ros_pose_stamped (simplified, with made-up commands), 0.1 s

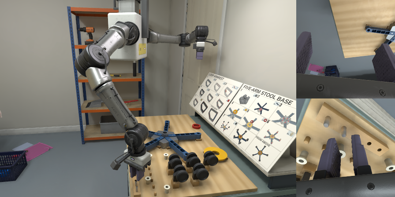R 222 -653 904, 0 0 -100, -91 40 0, 20. L 470 130 1311, 0 0 -100, 0 -100 0, 94. Base. Camera 383 -1243 1406, -19 94 -29, 98 20 1
right_pose: {position: {x: 0.2218, y: -0.6529, z: 0.9039}, orientation: {x: -0.545, y: 0.838, z: 0.001, w: 0.001}}
right_gripper: {position: 0.0204}
left_pose: {position: {x: 0.4697, y: 0.1300, z: 1.3114}, orientation: {x: 1.000, y: 0.000, z: 0.000, w: 0.000}}
left_gripper: {position: 0.0940}
base: {forward: 0.0000, left: 0.0000, turn_left: 0.000}

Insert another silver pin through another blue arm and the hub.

right_pose: {position: {x: 0.2227, y: -0.6532, z: 0.8989}, orientation: {x: -0.545, y: 0.838, z: 0.001, w: 0.001}}
left_pose: {position: {x: 0.4698, y: 0.1303, z: 1.3116}, orientation: {x: 1.000, y: 0.000, z: 0.000, w: 0.000}}
